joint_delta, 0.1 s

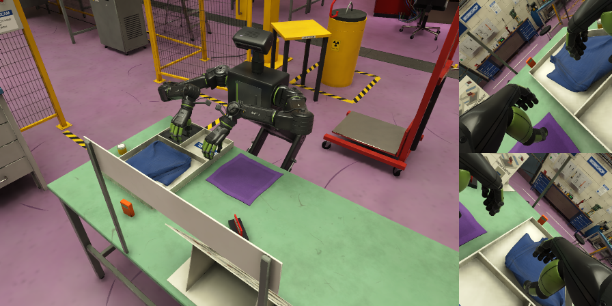R joints 74 41 -60 125 51 -93 60, 468 -109 133, 11 3 -99, 97 21 11, 52, tips 15 13 124, 21 80 125, 4 80 125, -13 81 122, -28 83 109. L joints 107 40 -98 123 61 -72 77, 468 76 130, 9 -2 -100, -97 22 -10, 52, tips 15 -13 124, 21 -81 125, 4 -81 125, -12 -81 122, -28 -82 109. Torso joints 306. Base. Camera 1315 892 1055, -60 -51 -62, -64 77 -2

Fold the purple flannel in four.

R500501500500500501499501t500500500i500500500m500501500r500499500l500500500 L500499500499500500500499t500500500m500499500r500500500l500500500 B482557500
